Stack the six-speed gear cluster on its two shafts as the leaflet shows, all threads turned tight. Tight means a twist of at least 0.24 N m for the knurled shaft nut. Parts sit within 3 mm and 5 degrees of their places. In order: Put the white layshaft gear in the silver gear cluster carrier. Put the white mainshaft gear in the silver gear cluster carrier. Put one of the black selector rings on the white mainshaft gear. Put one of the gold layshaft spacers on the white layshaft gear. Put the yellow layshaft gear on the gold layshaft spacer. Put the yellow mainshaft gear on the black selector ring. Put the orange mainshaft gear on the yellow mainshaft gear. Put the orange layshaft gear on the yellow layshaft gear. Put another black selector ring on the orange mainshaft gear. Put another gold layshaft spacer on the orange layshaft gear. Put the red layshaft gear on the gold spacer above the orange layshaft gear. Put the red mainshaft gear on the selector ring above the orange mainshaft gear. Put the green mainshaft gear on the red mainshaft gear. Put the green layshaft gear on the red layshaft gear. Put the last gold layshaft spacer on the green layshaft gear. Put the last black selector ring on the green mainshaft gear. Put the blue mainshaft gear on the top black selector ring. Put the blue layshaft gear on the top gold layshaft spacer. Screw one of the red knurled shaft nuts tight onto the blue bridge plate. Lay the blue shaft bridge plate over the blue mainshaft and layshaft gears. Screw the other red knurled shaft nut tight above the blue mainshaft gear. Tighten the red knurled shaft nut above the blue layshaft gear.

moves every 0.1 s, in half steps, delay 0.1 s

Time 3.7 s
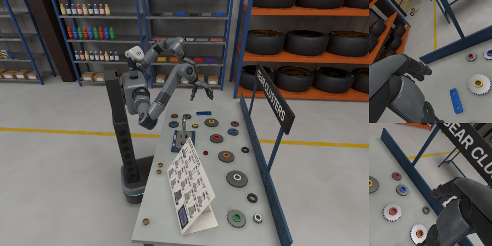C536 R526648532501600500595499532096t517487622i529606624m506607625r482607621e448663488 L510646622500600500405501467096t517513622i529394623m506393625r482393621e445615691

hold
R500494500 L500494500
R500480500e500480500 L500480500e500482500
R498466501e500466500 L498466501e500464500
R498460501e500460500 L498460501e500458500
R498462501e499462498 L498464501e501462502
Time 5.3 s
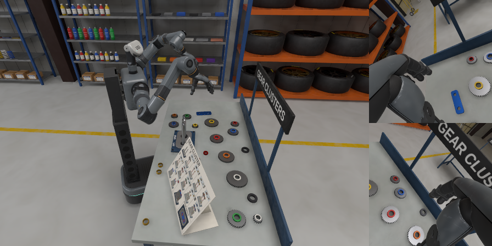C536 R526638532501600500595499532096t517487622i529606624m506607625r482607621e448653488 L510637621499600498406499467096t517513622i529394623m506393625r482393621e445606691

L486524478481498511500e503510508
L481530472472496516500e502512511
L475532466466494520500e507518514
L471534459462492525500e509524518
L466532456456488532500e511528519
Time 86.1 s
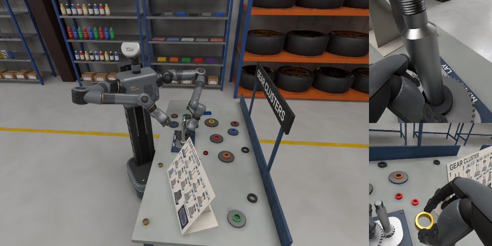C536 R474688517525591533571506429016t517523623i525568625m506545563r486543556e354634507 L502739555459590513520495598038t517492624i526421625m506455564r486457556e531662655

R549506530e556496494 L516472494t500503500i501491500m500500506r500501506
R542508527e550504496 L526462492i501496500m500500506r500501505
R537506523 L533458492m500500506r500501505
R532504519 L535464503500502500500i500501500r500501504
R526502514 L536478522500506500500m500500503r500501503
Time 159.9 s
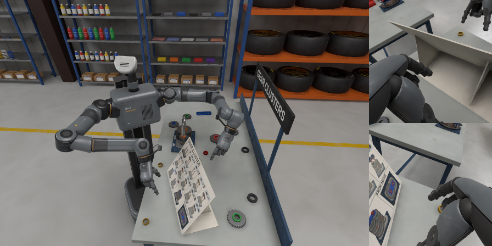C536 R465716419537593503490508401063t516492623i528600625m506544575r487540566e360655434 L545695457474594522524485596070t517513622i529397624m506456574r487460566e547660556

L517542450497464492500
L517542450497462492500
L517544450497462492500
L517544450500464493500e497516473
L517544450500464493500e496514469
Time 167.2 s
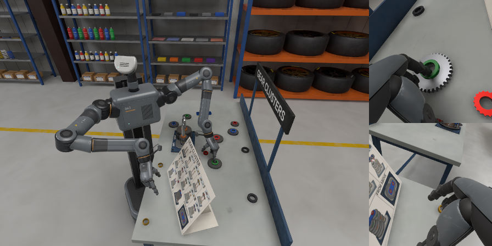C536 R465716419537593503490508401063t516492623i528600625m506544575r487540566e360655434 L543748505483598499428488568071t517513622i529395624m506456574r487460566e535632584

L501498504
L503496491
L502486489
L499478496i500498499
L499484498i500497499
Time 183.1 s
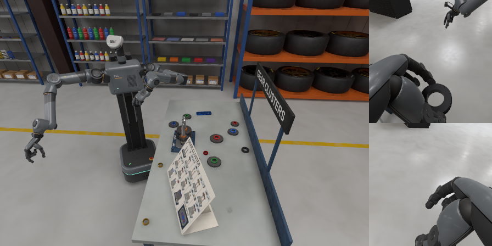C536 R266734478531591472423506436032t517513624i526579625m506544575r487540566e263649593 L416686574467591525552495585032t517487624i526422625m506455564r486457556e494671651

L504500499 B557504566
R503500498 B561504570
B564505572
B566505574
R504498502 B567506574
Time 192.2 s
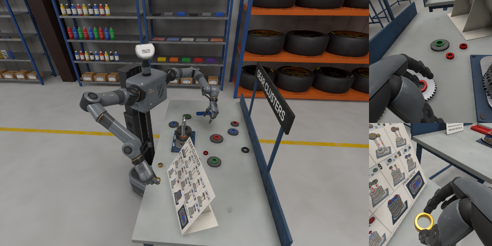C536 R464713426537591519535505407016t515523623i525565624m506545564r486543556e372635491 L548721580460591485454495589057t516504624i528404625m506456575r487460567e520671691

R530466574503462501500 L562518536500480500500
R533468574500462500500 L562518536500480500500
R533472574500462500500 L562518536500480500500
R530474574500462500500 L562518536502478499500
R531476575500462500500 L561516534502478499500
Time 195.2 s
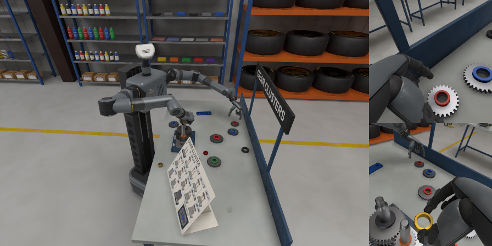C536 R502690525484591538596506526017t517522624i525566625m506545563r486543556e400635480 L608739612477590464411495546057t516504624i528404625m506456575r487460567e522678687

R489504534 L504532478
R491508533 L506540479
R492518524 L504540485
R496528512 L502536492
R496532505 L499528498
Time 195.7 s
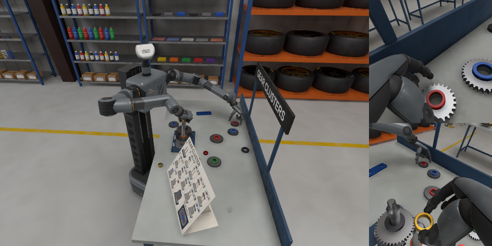C536 R500693532484591538596507526017t516522624i525566625m506545563r486543556e400635480 L610748607477590464411495546057t516504624i528404625m506456575r487460567e524684681

R498532501e506502498 L499520498
R500530500 L500510500
R500526500 L498504501
R500524500
R500522500t503508498 Li500501500
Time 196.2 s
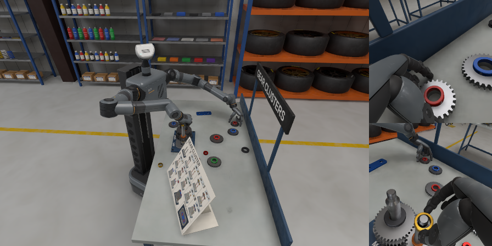C536 R499701533484591538596506526017t516522624i525566625m506545563r486543556e401637479 L609751607477590464411496546057t517504624i528404625m506456575r487460567e524686680

R500524500 Lt500499500
R500528500
R502534499
R502542499 Li500502500
R500550500
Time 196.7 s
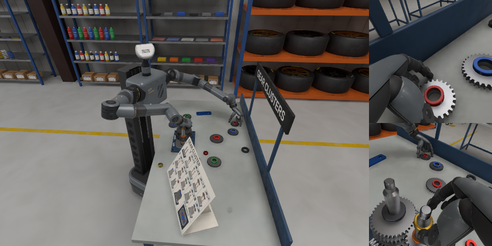C536 R500710533484591538596506526017t517522623i525566625m506545563r486543556e403640478 L609751607477590464411496546057t517504624i528403625m506456575r487460567e524686680

R500554500 Lt501499500
R500552500
R500544500
R500532500e512506499 Li500502500
R500522500
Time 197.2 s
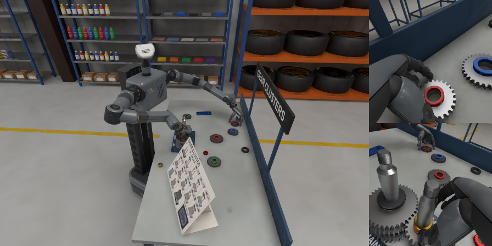C536 R499723533484591538596507526017t517523623i525566625m506545563r486543556e406646477 L610751607477590464411496546056t517503623i528404625m506456575r487460567e524686680

R500510500 Lt500499500i500503501
Lt499500500
Rt500510498i499491497
Rt500512498i499489497
Rt500510498i499491497 Lt500496500i500504500
R499500498t501503500i500497500 L500500500t500494500i500505500
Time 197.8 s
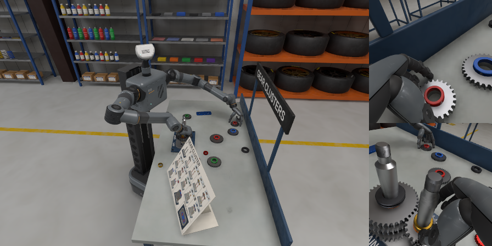C536 R500725533484591538596506526016t517523623i525566624m506545563r486543556e407646477 L610751607477590464411496546056t517503623i528404625m506456575r487460567e524686680

Rt501499500i500501500 L500498500
R497500499t501498500i500501500 Lt500494500i500505500
Rt500497500i500502500 L499500498t500494500i500505500
Rt500497500i500502500 Lt500494500i500505500
Rt500494500i501507500m500500502r500499502 Lt499500500i500505500
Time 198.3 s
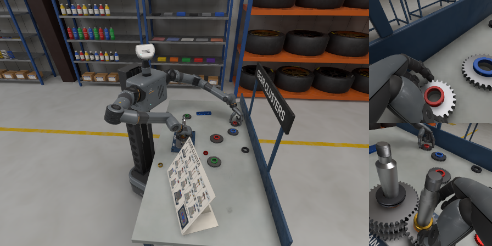C536 R499725533484591538596506526020t517520623i525569625m506545563r486543556e406646477 L609751607477590464411495546045t517495623i527411625m506456575r487460567e524686680

R500498500t500494500i501510500m500500506r500499505 Lt500501500i500505500
Rt500497500i501508500m500500507r500498506 Li500501500
Ri501503500m500500506r500498506 Lt501485500i499513500m500500499r500500499
Rm500500505r500499505 Lt502470497i498527496m500500497r500500497
R502494496m500499505r500500504 Lt503460492i497537491
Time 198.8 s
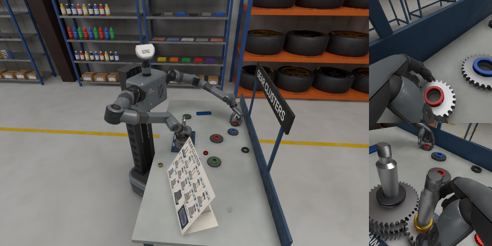C536 R499724533484591538596506526030t517515623i526578625m506545570r487540563e406645477 L609751607477590464411495546041t517493624i527416625m506456574r487460566e524686680

R503486491 Lm500500497r500500497
R507478486 L501504502t503460492i497537490m500500497r500500497
R509474484 Lt504461492i497538490m500500497r500500497
R509472482 L501506502m500500497r500500497
R510470479
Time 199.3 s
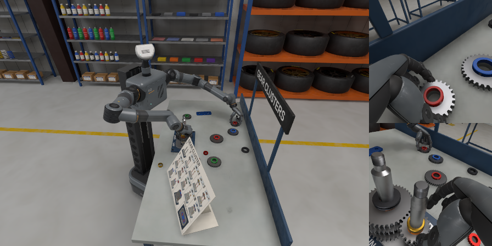C536 R500719529484591538596506526029t517515623i526578625m506544575r487540566e405644477 L609751607476590464411495545039t516492624i527416625m506456569r487460561e524686680

R506472472 L500508500m500500497r500499497
R497482466
R485490462 Lm500500497r500499498
R476492456
R471494452 L498500501m500499498r500499499
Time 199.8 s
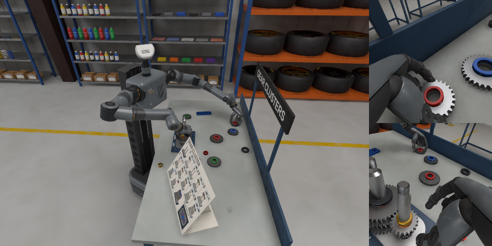C536 R499714520484591538596506526029t517515623i526578625m506544575r487540566e401642478 L609751607476590464411495545039t516492624i527416625m506456565r487458558e524686680

R466498448 L498482501
R462500446 L489460491
R458502451 L471440474499502498500e495466525
R458502456 L449432459500512500500t509462492e497462524
R463504459 L434436448500522500500e498468518
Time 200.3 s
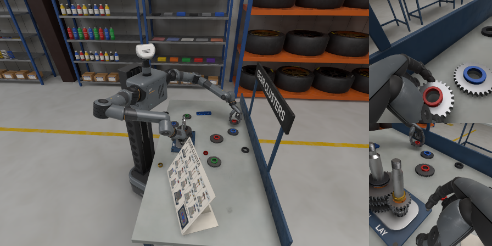C536 R489714506484591538596506526029t517515623i526578625m506544575r487540566e390640481 L605742603476590465412495547039t512491623i527416625m506455564r486458557e523682683

R470504465 L427444438500530500500
R477502472 L426452436500534500500
R485502481 L425454437498534501500
R492500491 L422452437498536501500
L421452435500536500500
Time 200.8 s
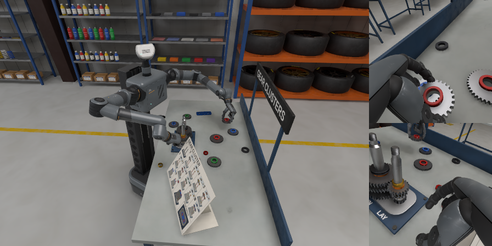C536 R482714499484591538596506526029t517515623i526578625m506544575r487540566e385638483 L584729587467591473429495570039t514491624i527416625m506455564r486458557e524676685

L422452434499536498500t509461492
L424454436498536501500
L424454436498534501500
L421454435498534501500e524498460
L422454437498534501500
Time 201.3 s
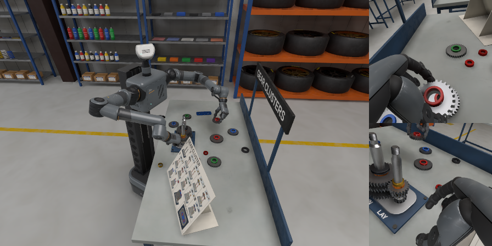C536 R482714499484591538596507526029t517515623i526578625m506544575r487540566e385638483 L562716569461591485457496590039t517492624i527416625m506455564r486458557e528677679

L422454437500536500500
L422454437500536500500
L422454437500534500500
L421454435498534501500
L421454435498534501500
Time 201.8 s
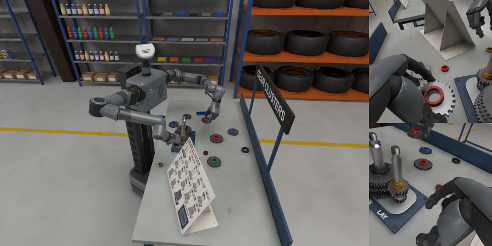C536 R482714499484591538596507526029t517515623i526578625m506544575r487540566e385638483 L540704552458591499489495599039t517492624i527416625m506455564r486458557e535677664

L421454435500534500500
L426456439500532500500
L428458442498526501500
L439464452498518501500e505482435
L452472464500510500500
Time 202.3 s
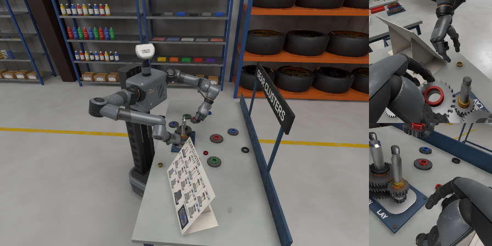C536 R482714499484591538596507526029t517515623i526578625m506544575r487540566e385638483 L519693535459591511518496598039t517492624i527416625m506455564r486458557e538676641

L471480478
hold
hold
L501498502498500501500
Lt505461491
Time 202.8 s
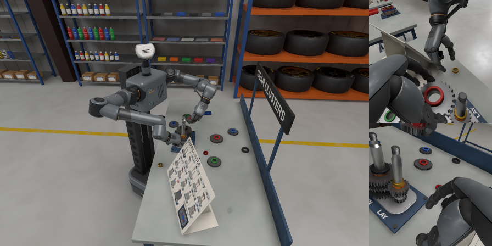C536 R482714499484591538596507526029t517515623i526578625m506544575r487540566e385638483 L514690531460591513521495598039t517492624i527416625m506455564r486458557e539673634

L489498502
L477498506
L465498509
L455498511
L455500511
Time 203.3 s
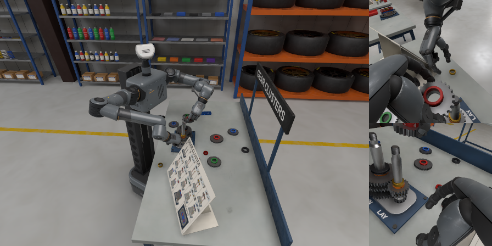C536 R482714499484591538596507526029t517515623i526578625m506544575r487540566e385638483 L508690533459591512521496598039t515491624i527416625m506455564r486458557e539674635

L461502507
L472510504
L482522505502500499500
L491530504
L497530502
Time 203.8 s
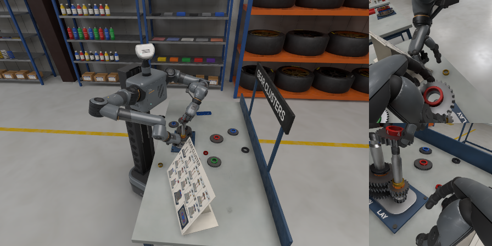C536 R482714499484591538596507526029t517515623i526578625m506544575r487540566e385638483 L500694534460591513521495598039t515491624i527416625m506455564r486458557e538676637

L500528500
L500528500
L498526501t508461492
L500522500
L500520500
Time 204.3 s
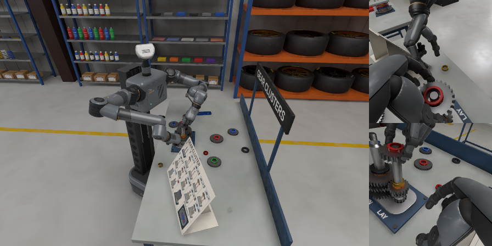C536 R482714499484591538596507526029t517515623i526578625m506544575r487540566e385638483 L500702534460591513521495598039t516491624i527416625m506455564r486458557e537680638

L500520500
L498524501
L500528500
L500534500
L498544501
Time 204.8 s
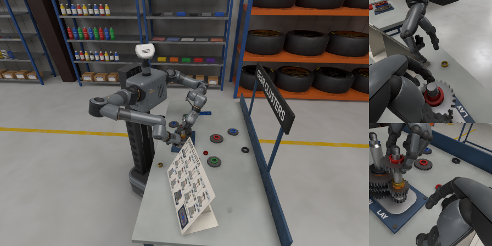C536 R482714499484591538596507526029t517515623i526578625m506544575r487540566e385638483 L500709534460591513521495598039t517492624i527416625m506455564r486458557e536683639

L500546500
L500542500e496512508
L500534500e496508505
L498524501e497508502
L498514501e498506504
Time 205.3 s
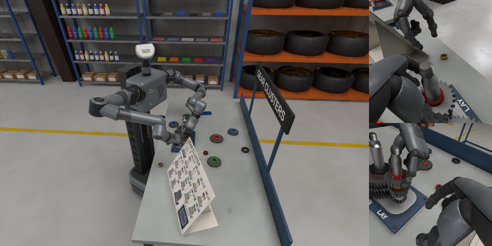C536 R482714499484591538596507526029t517515623i526578625m506544575r487540566e385638483 L500721534460591513521495598039t517492624i527416625m506455564r486458557e534687640

hold
hold
hold
Rt500494500i501505500 Lt502480498i498520497
Rt500488500i501511500 Lt499500500i500501500
Rt500484500i502516500 Lt500501500i500499500
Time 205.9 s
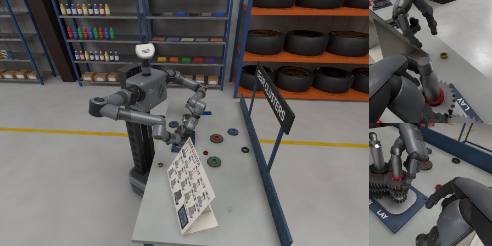C536 R482714499484591538596507526033t517513623i527580625m506544575r487540566e385638483 L500722534460591513521495598040t517492624i527416625m506455564r486458557e534688641

Rt500485500i502514500 L500500500t500501500i500499500
Lt501501500i500498500
R500500500 L500496500t500502500i500498500
Ri500501500 L506482498t500508500i501492500m500501504r500501504
L513464498t500511500i501489500m500500506r500501505
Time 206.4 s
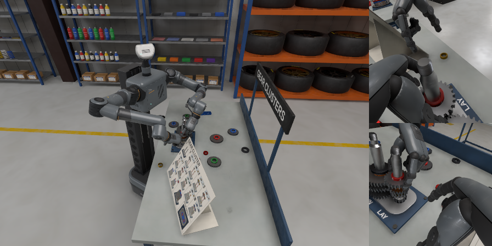C536 R482714499484591538596507526058t517495623i528597625m506544575r487540566e385638483 L500721534460591513521495598046t517496624i527413625m506455564r486458557e534688640

L514448503t500508500i501492500m500500506r500501505
L513440506m500500506r500501505
L522450514500496500500m500501505r500501505
L533470521500490500500
L538494525500478500500t500499500m500500502
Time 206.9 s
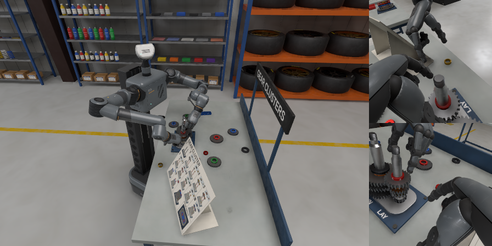C536 R482714499484591538596507526059t517495623i528597625m506544575r487540566e385638483 L505708536460591512518495598059t517506624i528403625m506456573r487460565e536682641

L538508525500468500500
L534516523500464500500
R500496500 L530518521500464500500
R504482502 L530518521502464499500
R512468507 L530518521501462497500
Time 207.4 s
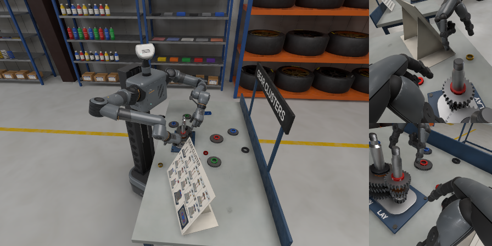C536 R482714499484591538596507526059t517495623i528597625m506544575r487540566e385638483 L515711542458591499487495599059t517505624i528403625m506456575r487460566e535682655

R528468517500502500500 L529518519499462498500
R550474529500504500500 L529520522500464500500
R572482539499504498500 L530520521500464500500
R586490546499506498500e566510480 L532520519502462499500
R591496550499506498500e577508482 L529518519502464499500
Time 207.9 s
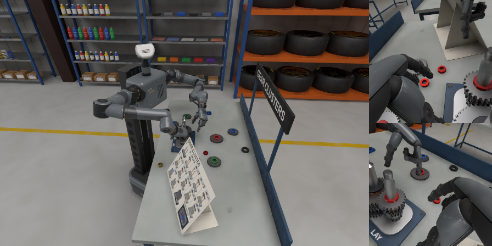C536 R495707506485591538597506523059t517495623i528597625m506544575r487540566e391639481 L523716547462591484453496588059t517505624i528403625m506456575r487460566e531684666

R591498550499506498500e580506487 L530520521502464499500
R590502553499506498500e584508492 L529520522502464499500
R590506553496506498500e587512497 L528518520500464500500
R592512552496508498500e592514504 L529518519499462498500
R591522550499508498500e590518510 L529518519502462499500
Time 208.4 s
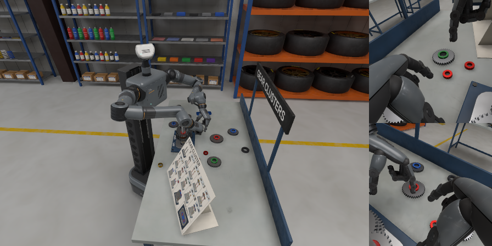C536 R521707520488592537598506518059t517495623i528597625m506544575r487540566e415642478 L532721552470592473426495567059t517505624i528403625m506456575r487460566e527688672

R587532548498506497500e590518517 L528518517502464499500
R583540546498506497500e588518523 L528520517502464499500
R582548544498508497500 L528520520502462499500
R578556542498508497500 L528518520502462499500
R572564539499508498500 L528518517502464499500
